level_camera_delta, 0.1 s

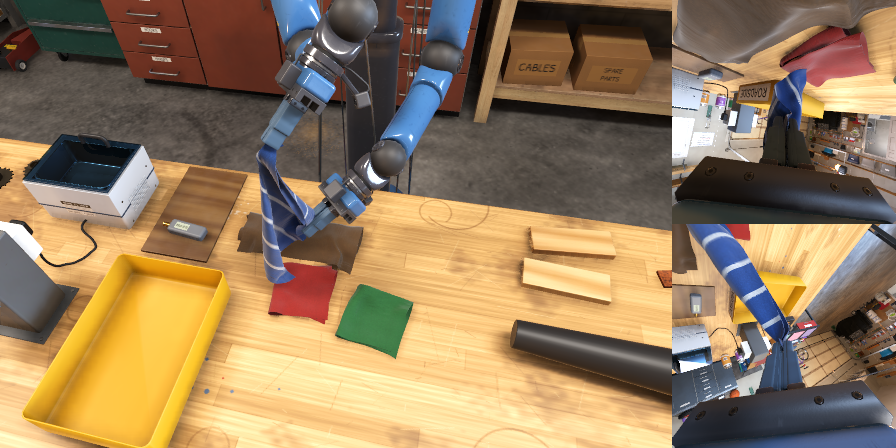R -123 509 586, -60 63 -50, 37 -34 -87, 2. L -93 791 623, -78 44 -45, 50 0 -86, 7. Camera 1799, -3 78 62, 100 4 0

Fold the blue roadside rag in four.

R499502501506489503498 L527485499496499492499
